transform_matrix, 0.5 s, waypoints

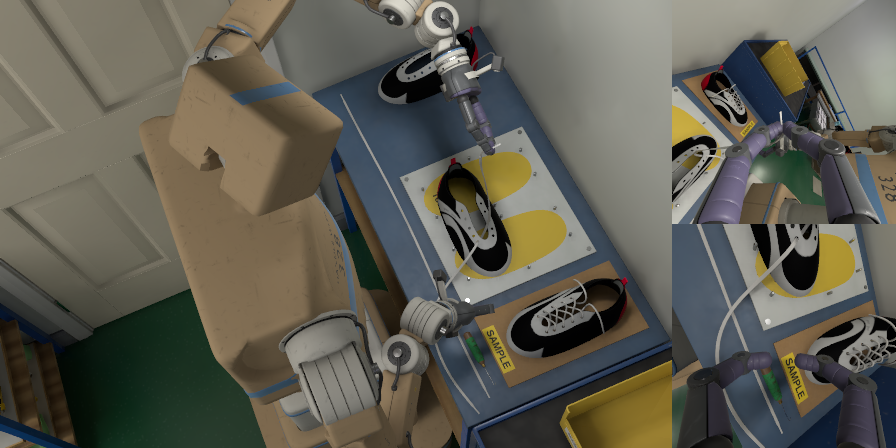R 310 -124 76, 47 18 -86, 85 -37 39, 23, tips 0 -21 130, 0 19 130. L 420 52 375, -1 -93 -36, -50 -31 81, 0, tips 0 5 147, 0 -7 148. Base. Camera 51 -580 1660, 5 43 -90, 92 -37 -12
right matrix: 0.246 0.845 0.475 0.310 0.912 -0.368 0.182 -0.124 0.329 0.388 -0.861 0.076; gripper: 0.023; thumb: 0.000 -0.021 0.130; index: 0.000 0.019 0.130
left matrix: 0.866 -0.500 -0.012 0.420 -0.190 -0.308 -0.932 0.052 0.462 0.810 -0.362 0.375; gripper: 0.000; thumb: 0.000 0.005 0.147; index: 0.000 -0.007 0.148
base: 0.000 0.000 0.000

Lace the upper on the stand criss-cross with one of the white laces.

right matrix: -0.149 0.988 0.045 0.236 0.989 0.149 0.001 -0.223 -0.006 0.044 -0.999 0.047; gripper: 0.024; thumb: 0.000 -0.020 0.131; index: 0.000 0.020 0.131
left matrix: 0.866 -0.499 -0.014 0.420 -0.193 -0.308 -0.932 0.052 0.461 0.810 -0.363 0.375; thumb: 0.000 -0.008 0.141; index: 0.000 0.014 0.137
base: 0.001 0.000 0.000
